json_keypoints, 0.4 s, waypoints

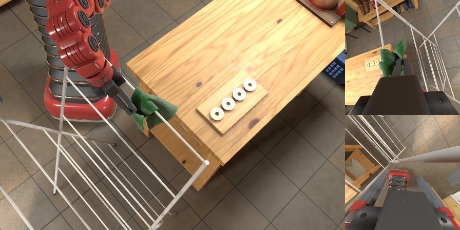R 638 -34 1169, 0 0 -100, 0 -100 0, 80. L 697 433 1289, 23 48 -84, 58 -76 -28, 6. Camera 1070 505 2132, -40 5 -92, -4 100 7
{"right": {"points": [638.0, -34.0, 1288.8, 637.8, 15.8, 1168.7, 637.8, -84.2, 1168.8]}, "left": {"points": [668.7, 374.6, 1389.8, 703.9, 422.9, 1285.0, 689.1, 442.4, 1292.1]}}

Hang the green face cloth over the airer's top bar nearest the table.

{"right": {"points": [637.6, -34.4, 1289.0, 637.4, 15.6, 1168.9, 637.4, -84.4, 1169.0]}, "left": {"points": [692.2, 364.1, 1327.6, 708.7, 411.4, 1217.7, 693.4, 431.4, 1227.3]}}
